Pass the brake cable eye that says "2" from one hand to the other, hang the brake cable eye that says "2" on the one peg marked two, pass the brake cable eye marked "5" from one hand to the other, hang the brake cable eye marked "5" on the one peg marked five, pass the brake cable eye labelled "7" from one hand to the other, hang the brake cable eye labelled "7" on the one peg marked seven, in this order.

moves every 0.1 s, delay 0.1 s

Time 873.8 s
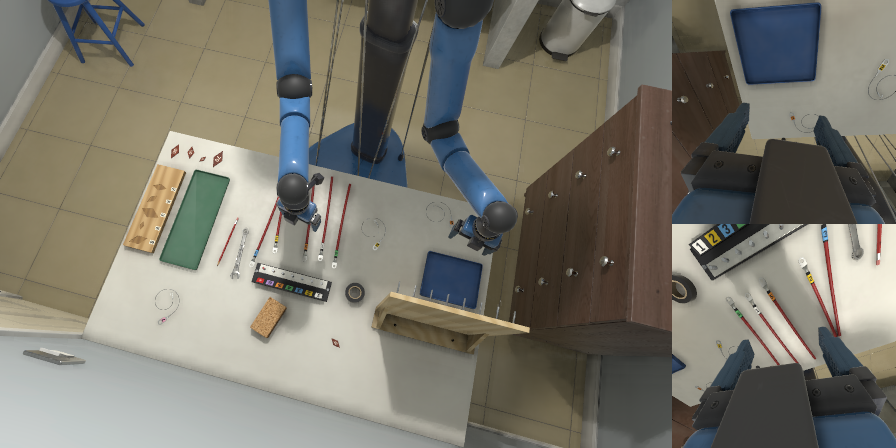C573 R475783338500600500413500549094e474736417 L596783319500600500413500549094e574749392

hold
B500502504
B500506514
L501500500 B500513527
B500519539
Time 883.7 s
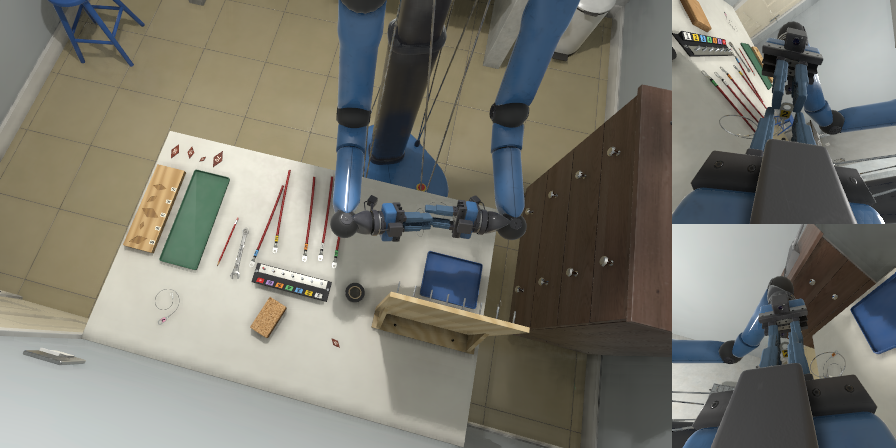C573 R564760329599513506493577437015e514749405 L562766335402506518506423563027e623746403

hold
hold
hold
L500500500500500500494
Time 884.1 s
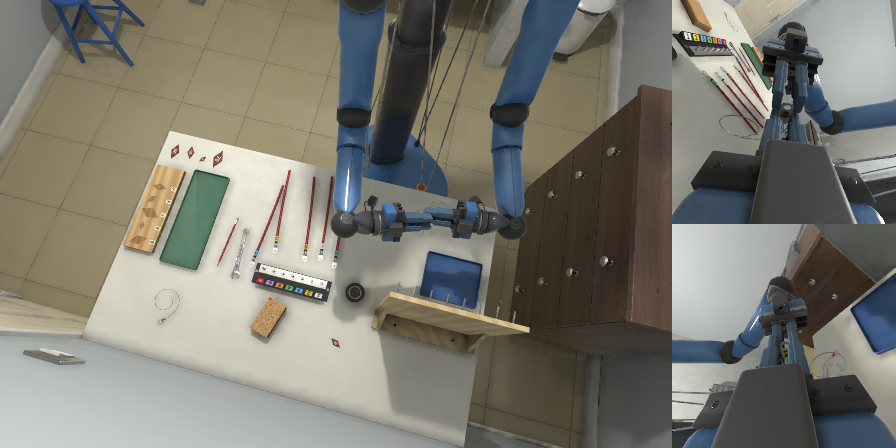C573 R565761329599513506493577437015e514749405 L562766335402506518506423563014e623746403

hold
hold
R500500500500500500521
hold
hold
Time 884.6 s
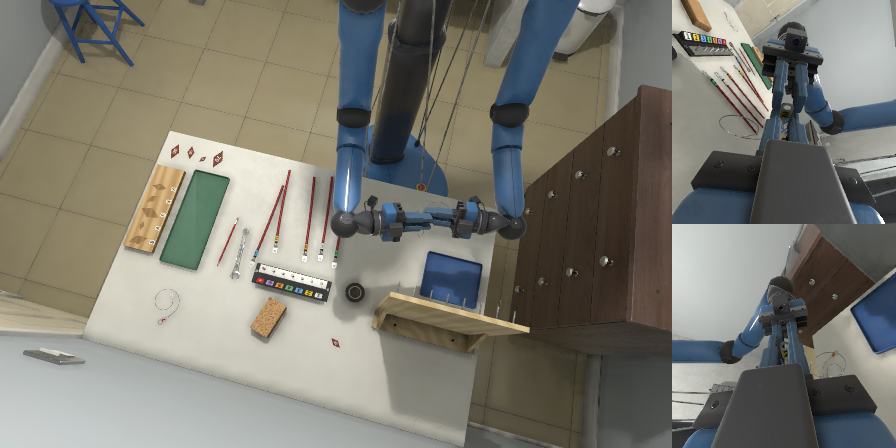C573 R565761329599514506493577437015e514749405 L562766335402506518506423563014e623746403

hold
hold
hold
R496498499
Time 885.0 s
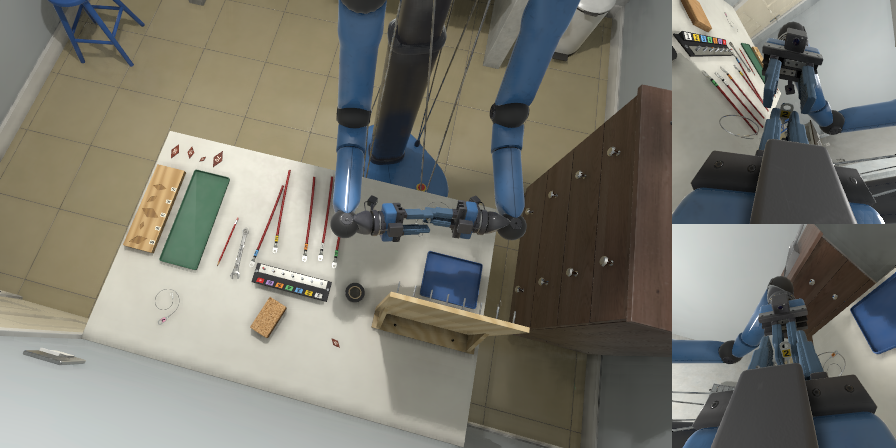C573 R565761329599514506493577437036e514749405 L562766335402506518506423563014e623746403

R488494496
R478492493 L504500500499499500500
R466492492 L512500498499497499500
R464493495 L516499492499494496500
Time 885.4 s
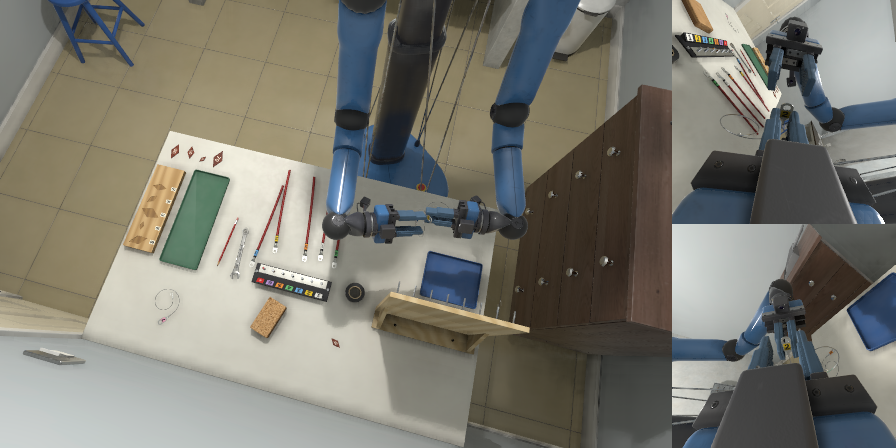C573 R555758326599513506493577437036e512748401 L565766335401507515505423564014e623747404

R471495497 L515497484497490493500
R483497499 L513495479495486492500
R494498500 L513494478495485492500
L513494479495485491500
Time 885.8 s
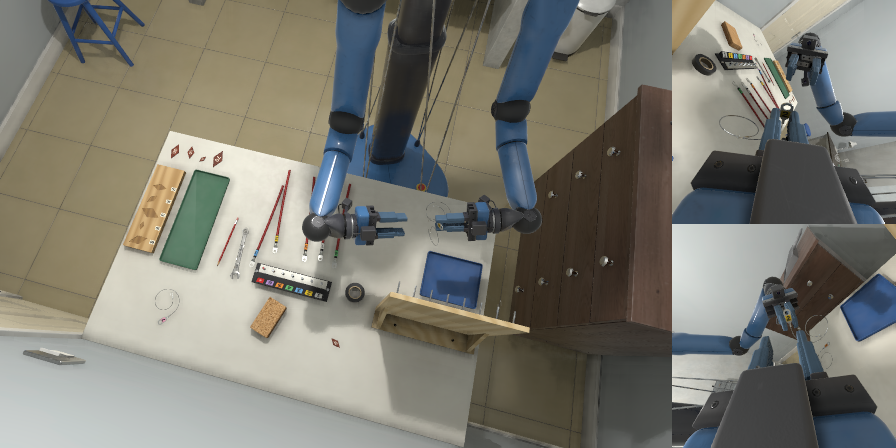C573 R546756325599513506493577437036e509748399 L571764326402519496483428567014e625748408

L513494480495485491500
R500500500 L514494480495484491500
L514493480495484491500
L514493481495485492500
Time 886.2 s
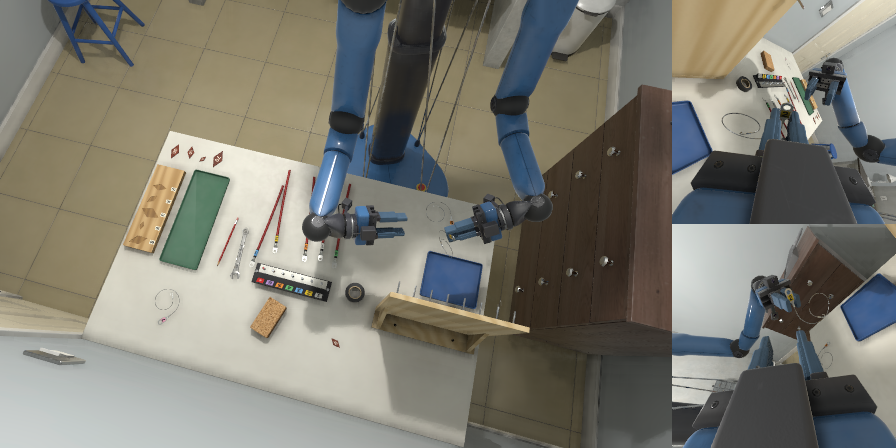C573 R546756325599514506493577437036e509748399 L577761317409531472458437566014e625749413

L514493480495485492500
L515493480495485491500
L516493480495485491500
L517492479495484491500
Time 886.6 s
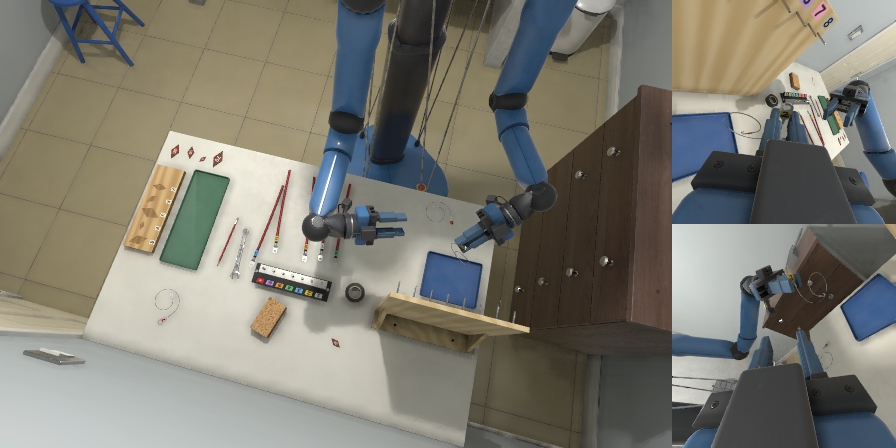C573 R546756325599514506493577437036e509748399 L583758308423539450436449558014e625750416

L517492478495484491500
L517492477495485492500
L517492476494485492500
L517492475494484491500
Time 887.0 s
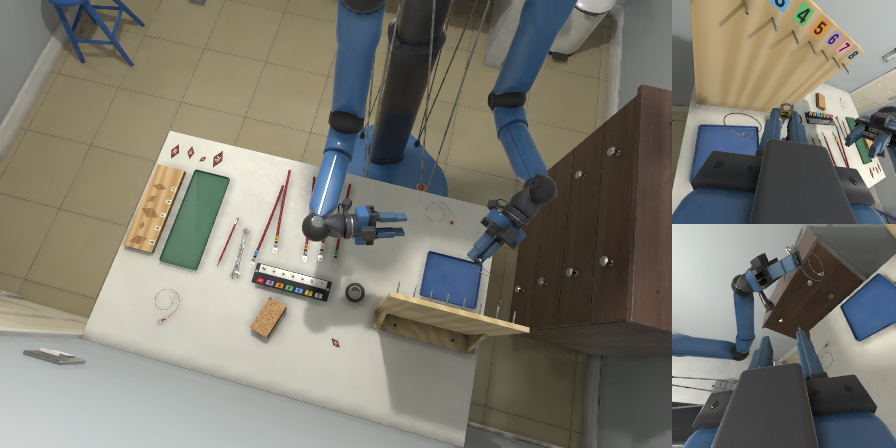C573 R546756325599514506493577437036e509748399 L591755298443543430418463544014e624750416

L517491473494484491500
L514491469495486492500
L509493462495487493500
L504496462496490494500
